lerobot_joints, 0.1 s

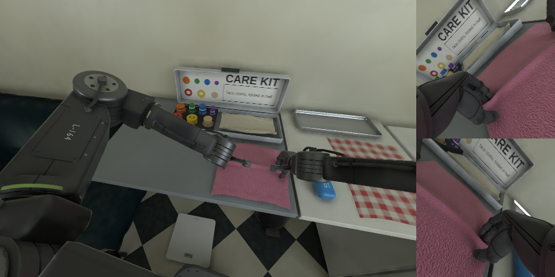R joints 100 42 -124 118 39 -57 95, 511 -138 14, 4 0 -100, 100 7 4, 25, tips 12 12 104, 20 53 105, 5 46 105, -9 34 56, -18 33 50. L joints 97 27 -119 115 43 -71 108, 497 61 15, 3 0 -100, -100 -7 -3, 25, tips 12 -11 104, 20 -48 106, 5 -49 106, -8 -34 56, -18 -33 50. Torso joints 688. Base. Head 16 46. Camera 129 22 510, 67 19 -72, 28 -96 0
{"right_j1.pos": 100.1, "right_j2.pos": 41.9, "right_j3.pos": -124.1, "right_j4.pos": 117.7, "right_j5.pos": 38.6, "right_j6.pos": -57.5, "right_j7.pos": 94.7, "right_grip.pos": 32, "right_thumb_x.pos": 12.1, "right_thumb_y.pos": 11.6, "right_thumb_z.pos": 104.3, "right_index_x.pos": 20.0, "right_index_y.pos": 53.0, "right_index_z.pos": 105.4, "right_middle_x.pos": 5.3, "right_middle_y.pos": 46.4, "right_middle_z.pos": 105.1, "right_ring_x.pos": -8.6, "right_ring_y.pos": 33.8, "right_ring_z.pos": 55.6, "right_little_x.pos": -18.3, "right_little_y.pos": 33.1, "right_little_z.pos": 49.8, "left_j1.pos": 96.8, "left_j2.pos": 27.0, "left_j3.pos": -118.9, "left_j4.pos": 115.3, "left_j5.pos": 42.5, "left_j6.pos": -71.1, "left_j7.pos": 108.5, "left_grip.pos": 31, "left_thumb_x.pos": 12.1, "left_thumb_y.pos": -11.0, "left_thumb_z.pos": 104.4, "left_index_x.pos": 20.2, "left_index_y.pos": -47.9, "left_index_z.pos": 106.3, "left_middle_x.pos": 5.4, "left_middle_y.pos": -48.5, "left_middle_z.pos": 106.2, "left_ring_x.pos": -8.3, "left_ring_y.pos": -34.0, "left_ring_z.pos": 55.9, "left_little_x.pos": -18.0, "left_little_y.pos": -33.3, "left_little_z.pos": 50.1, "t1.pos": 688.3, "forward.pos": 0.0, "left.pos": 0.0, "turn_left.pos": 0.0, "pan.pos": 16.0, "tilt.pos": 45.9}

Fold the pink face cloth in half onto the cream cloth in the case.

{"right_j1.pos": 99.5, "right_j2.pos": 41.9, "right_j3.pos": -124.3, "right_j4.pos": 117.2, "right_j5.pos": 37.8, "right_j6.pos": -57.2, "right_j7.pos": 94.9, "right_grip.pos": 0, "right_thumb_x.pos": 14.1, "right_thumb_y.pos": 38.6, "right_thumb_z.pos": 98.3, "right_index_x.pos": 18.0, "right_index_y.pos": 40.0, "right_index_z.pos": 101.4, "right_middle_x.pos": 4.3, "right_middle_y.pos": 35.4, "right_middle_z.pos": 100.1, "right_ring_x.pos": -8.6, "right_ring_y.pos": 33.8, "right_ring_z.pos": 52.8, "right_little_x.pos": -17.3, "right_little_y.pos": 33.1, "right_little_z.pos": 47.8, "left_j1.pos": 96.3, "left_j2.pos": 26.8, "left_j3.pos": -119.3, "left_j4.pos": 114.9, "left_j5.pos": 42.1, "left_j6.pos": -70.9, "left_j7.pos": 108.6, "left_grip.pos": 17, "left_thumb_x.pos": 13.1, "left_thumb_y.pos": -19.0, "left_thumb_z.pos": 103.4, "left_index_x.pos": 19.2, "left_index_y.pos": -41.9, "left_index_z.pos": 104.2, "left_middle_x.pos": 5.5, "left_middle_y.pos": -44.5, "left_middle_z.pos": 104.2, "left_ring_x.pos": -8.3, "left_ring_y.pos": -34.0, "left_ring_z.pos": 54.9, "left_little_x.pos": -17.4, "left_little_y.pos": -33.3, "left_little_z.pos": 49.4, "t1.pos": 687.5, "forward.pos": 0.2, "left.pos": 0.0, "turn_left.pos": 0.0, "pan.pos": 15.9, "tilt.pos": 45.9}
